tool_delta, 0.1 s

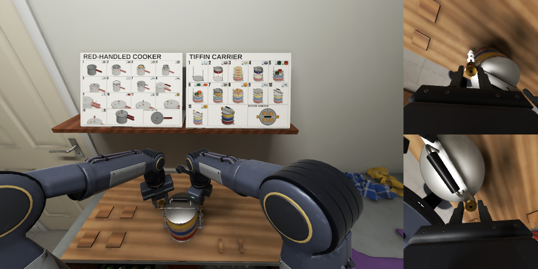R -7 539 361, 0 100 0, 42 0 91, 32. L -164 539 362, 0 100 0, 91 0 42, 32. Base. Head 0 31. Camera 722, 0 51 86, 100 0 0

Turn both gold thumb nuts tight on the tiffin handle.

R500500500500500487508 L501501500500500487508 B500500500 E499501
